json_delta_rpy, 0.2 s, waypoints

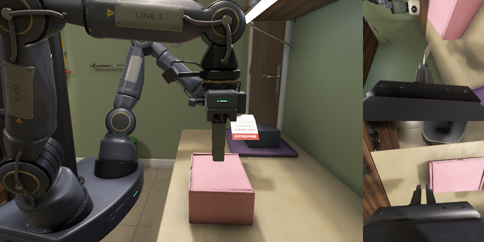R 481 -175 176, 1 0 -100, -21 98 0, 11. L 495 181 173, 66 -71 -22, -5 26 -97, 0. Base. Camera 532 -602 341, -27 93 -24, 96 27 -1

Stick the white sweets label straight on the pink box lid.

{"right": {"position": {"x": -1.3, "y": 10.6, "z": -0.7}, "rotation": {"roll": 0.1, "pitch": 0.0, "yaw": 0.0}}, "left": {"position": {"x": -15.7, "y": -60.7, "z": -3.2}, "rotation": {"roll": 0.0, "pitch": 0.1, "yaw": -0.2}}, "base": {"forward": 0.1, "left": -0.1, "turn_left": 0.0}}
